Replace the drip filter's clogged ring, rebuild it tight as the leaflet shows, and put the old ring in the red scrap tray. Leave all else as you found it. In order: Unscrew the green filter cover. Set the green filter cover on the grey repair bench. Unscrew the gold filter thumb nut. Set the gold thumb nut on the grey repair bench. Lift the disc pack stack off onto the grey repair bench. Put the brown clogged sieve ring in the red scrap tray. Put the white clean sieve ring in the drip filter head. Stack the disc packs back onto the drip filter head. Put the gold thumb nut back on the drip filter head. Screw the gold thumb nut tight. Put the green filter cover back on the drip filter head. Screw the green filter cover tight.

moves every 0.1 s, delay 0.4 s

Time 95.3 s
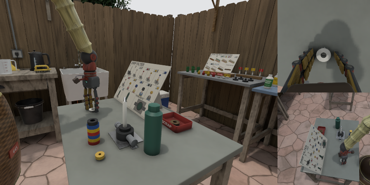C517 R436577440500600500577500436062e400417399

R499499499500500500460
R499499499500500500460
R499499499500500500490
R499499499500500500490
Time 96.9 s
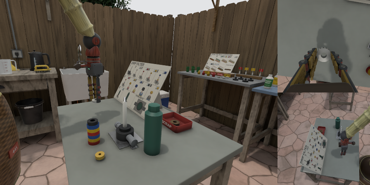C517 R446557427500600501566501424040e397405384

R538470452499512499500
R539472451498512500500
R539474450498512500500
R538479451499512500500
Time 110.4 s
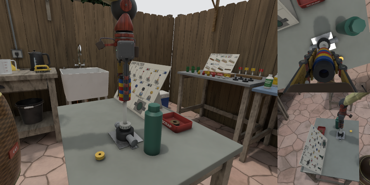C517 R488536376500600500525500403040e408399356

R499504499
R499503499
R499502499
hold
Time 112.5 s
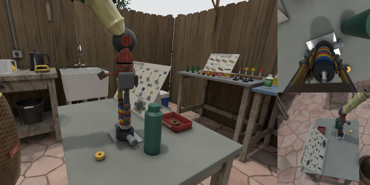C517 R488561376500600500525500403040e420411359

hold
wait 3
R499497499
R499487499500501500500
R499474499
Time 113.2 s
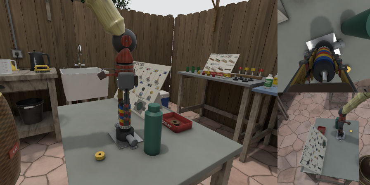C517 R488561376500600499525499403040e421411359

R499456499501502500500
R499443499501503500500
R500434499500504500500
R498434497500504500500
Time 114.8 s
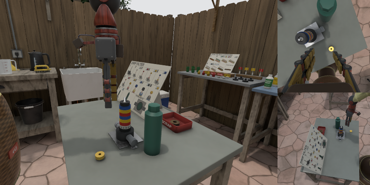C517 R476538355500600500509500400055e400395347

R498514498
hold
hold
hold
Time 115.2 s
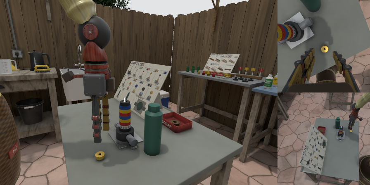C517 R471560346499600500504500400055e411404344

hold
hold
R499499500
R499499500
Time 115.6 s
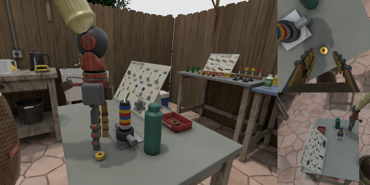C517 R470564345500600500504500400055e413406343

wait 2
R498508500500500500495
R497518500
R497526500
R499524500
R499519500
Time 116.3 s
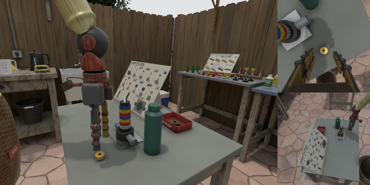C517 R470564346500600500504500400055e413406344

R499512499
R499505499
hold
R499499500
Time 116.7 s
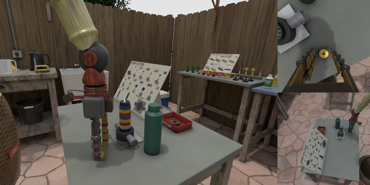C517 R470575346499600500504500400050e419412344

hold
hold
hold
R499498500500500500460
R499498500500500500460
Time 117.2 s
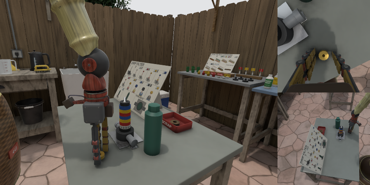C517 R470577346500600500504500400050e421414344

R499498500500500500460
hold
hold
R500499500500500500460
R500499500500500500460
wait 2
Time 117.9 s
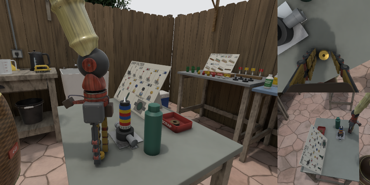C517 R470577346500600500504500400043e421414344

hold
hold
hold
R499497499
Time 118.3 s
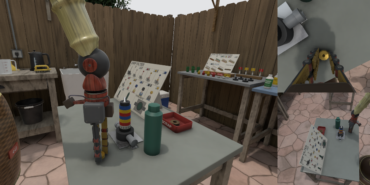C517 R470577346499600500504500400027e422414344

R499493499
R499487500500497500500
R499479501500483500500
R499471501500466500500
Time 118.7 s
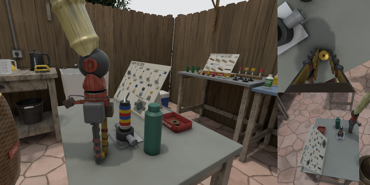C517 R470577346500600500504500400027e422414344

R501464502500453500500
R502459503500447500500
R503457506499445500500
R504457509499445500500
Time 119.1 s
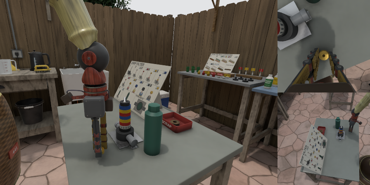C517 R470572346500600500519500402027e419411344

R506458512500445501500
R508459514500445501500
R511462518500444500500
R513465522500444500500
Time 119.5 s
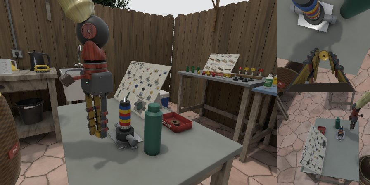C517 R471553348500600499586499448027e406400345

R515469525500445500500
R517473529500445500500
R519480532500445500500
R519487533500445500500
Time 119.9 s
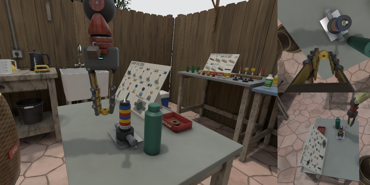C517 R475540354500600499599500514027e401396346

R517496530501445500500
R514502524501447500500
R508506514501461500500
R504507507501478500500
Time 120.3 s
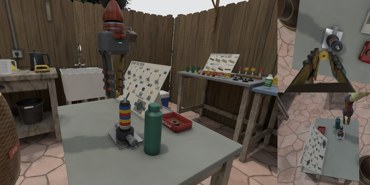C517 R482530366500600499561501580027e400395350

R500504502501491500500
hold
R499498499500500499500
hold
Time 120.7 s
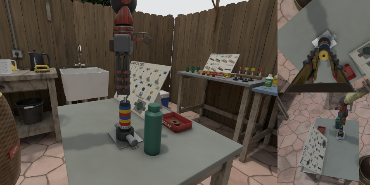C517 R487532375499600499501501600027e405398355

hold
R499500498
R499502498
R499503498
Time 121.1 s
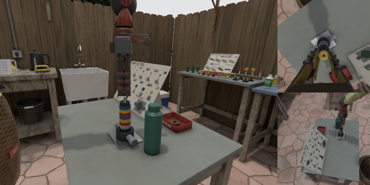C517 R487533376500600500497500600027e406398355

R499503499
R499503499
R499504499
R499504499
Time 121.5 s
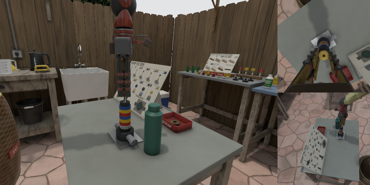C517 R487534376500600500497500600027e406399355

R499504499
R500502499
hold
R499499499
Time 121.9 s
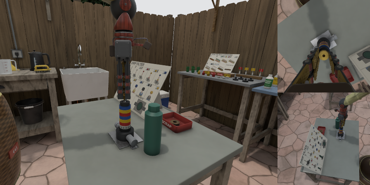C517 R487536376500600500497500600027e407399356

hold
hold
R499500499500508500500
R499501499500518500500
R499501499500534500500
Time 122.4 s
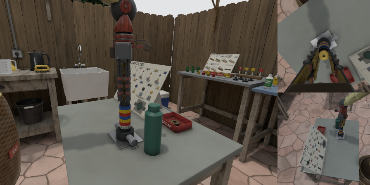C517 R487537376500600500497500600027e408400356

R499501499500548500500
R499501499500557500500
R499501499500559500500
R499501499501559500500
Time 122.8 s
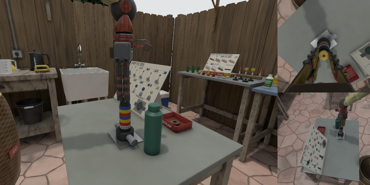C517 R487537376500600500513500599027e408400356

R499501499501559500500
R499501499500559500500
R499501499500558500500
R499501499500558500500
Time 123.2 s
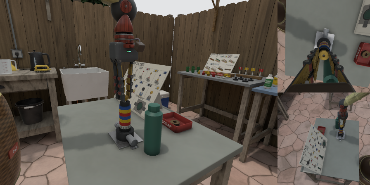C517 R487537376500600499579501561027e408400356

R499501499500559499500
R499501499500559499500
R499501499500559500500
R499501499500558500500
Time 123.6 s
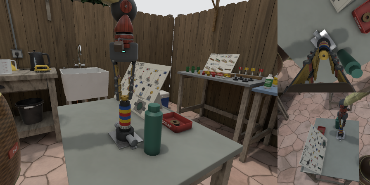C517 R487537376499600500599500485027e408400356

R499501499500558499500
R499501499500559499500
R499501499500559500500
R499501499500559500500
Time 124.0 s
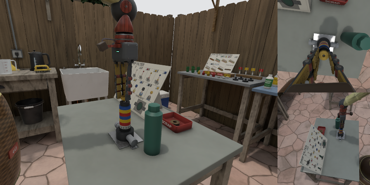C517 R487537376499600500556500417027e408400356

R499501499500558499500
R499501499500558499500
R499501499500559500500
R499501499500559500500
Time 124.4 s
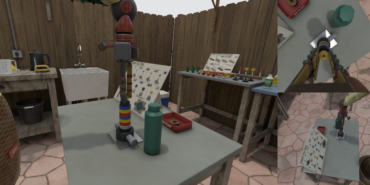C517 R487537376499600500479499402027e408401356

R499501499500559499500
R499501499500559499500
R499501499500559499500
R499501499500558499500
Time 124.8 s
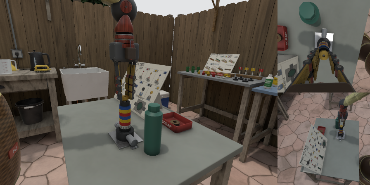C517 R487537376499600499414499449027e409401356

R499501499500558499500
R499501499500559499500
R499501499500555499500
R499501499500536499500
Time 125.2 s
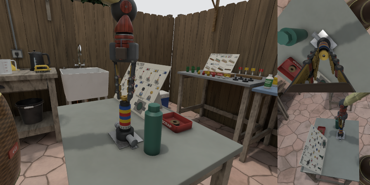C517 R487537376499600499404500527027e408401356

R499501499500515499500
hold
hold
R499498499500500500500
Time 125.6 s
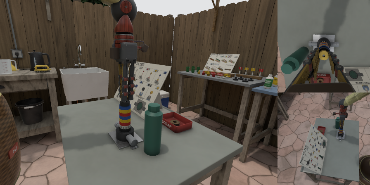C517 R487537376499600500450500586027e408401356

hold
hold
hold
R499500499500500500511
R499501499500501500500
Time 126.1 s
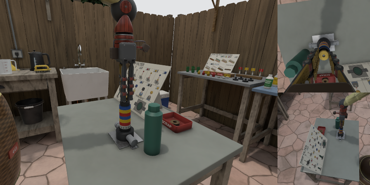C517 R487537376499600500455500589027e408401356

hold
R499501499500496500500
R500500499500476500500
R499498499500455499500
R499498499500444499500
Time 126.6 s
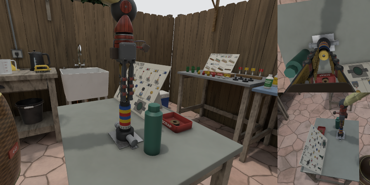C517 R487537376500600500455500590027e408401356

R498498499500441500500
R499498499500441501500
R500499499500441500500
R500499499500441500500
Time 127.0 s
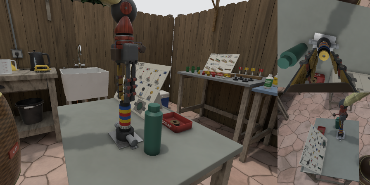C517 R487538376500600500423500564038e408401356

R499498499500440500500
R499498499500440500500
R499498499500441500500
R499498499500441500500
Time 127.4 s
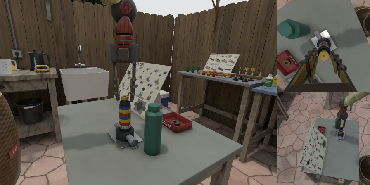C517 R488538376500600500401500487038e408401356

R499498499500441500500
R499499499500441500500
R499499499500441500500
R500498499500441500500
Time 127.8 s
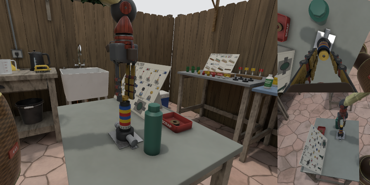C517 R487538376500600500453500412038e408401356

R500498499500441500500
R499498499500440500500
R499499499500440500500
R499498499500441499500
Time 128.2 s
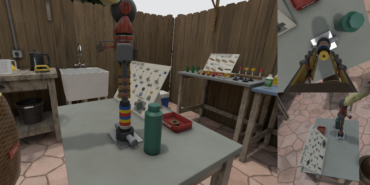C517 R487538376500600500523500403038e408401356

R499498499500441499500
R499498499500441500500
R499499499499441500500
R500499499500441500500
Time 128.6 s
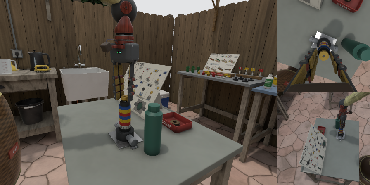C517 R487538376499600500588501452038e408401356

R499498499500440500500
R499498499500440500500
R499498499500441500500
R499499499500441500500
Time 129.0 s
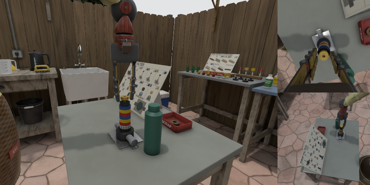C517 R487538376500600499594500533038e408401356

R499499499500445500500
R499498499500464500500
R499498499500485500500
hold
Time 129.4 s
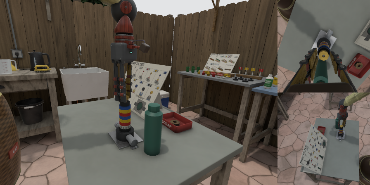C517 R487538376499600499539501592038e408401356

hold
hold
hold
hold
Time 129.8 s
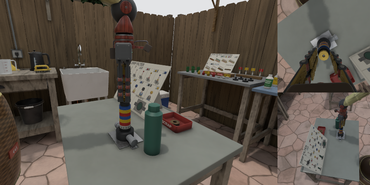C517 R487538376499600499497501600038e408401356

R499498498
hold
hold
hold
R499498499501500500462
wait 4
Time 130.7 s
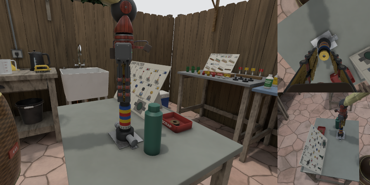C517 R487538375499600499497501600038e408401356

hold
R499499499
hold
hold
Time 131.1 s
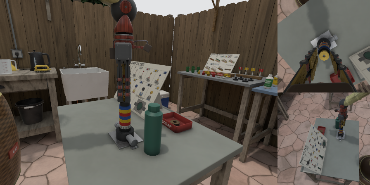C517 R487537375499600500497500600036e408401355

hold
hold
hold
R500499498499513500500
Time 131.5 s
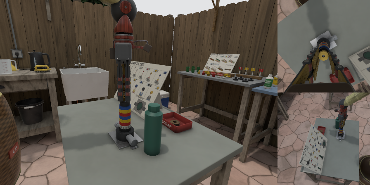C517 R487537376499600500497500600027e408401355

R500499498500535500500
R499499498500552500500
R499499498500559500500
R499499498500560500500
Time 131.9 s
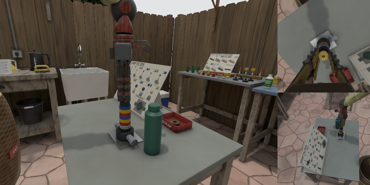C517 R487537376499600500497500600027e408401355

R499499498500560500500
R499499498500560500500
R499499498500560500500
R499499498500560500500
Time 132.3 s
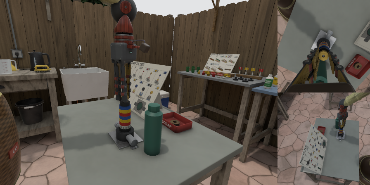C517 R487538376500600500555500583027e408401355

R498499498500560500500
R498499498500560500500
R498499498500560500500
R498499498500560500500
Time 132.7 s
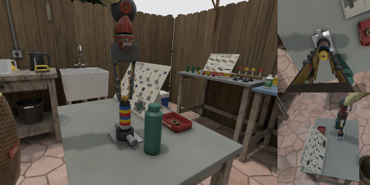C517 R487538376500600500599500515027e408401356

R498500499500559500500
R498500499501559500500
R498500499501560500500
R498500499500560500500
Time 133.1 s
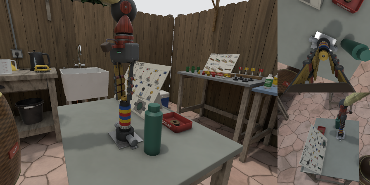C517 R488538376500600500577500436027e408401356

R498500499500560500500
R499500499501560500500
R499500499501559500500
R499500499501559500500
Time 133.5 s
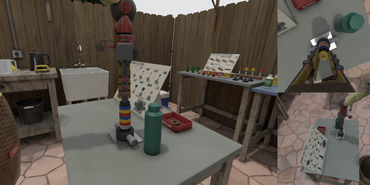C517 R487538375500600500505500400027e408401356

R499500500501560500500
R499500500501560500500
R499500499500559500500
R499500499500559499500
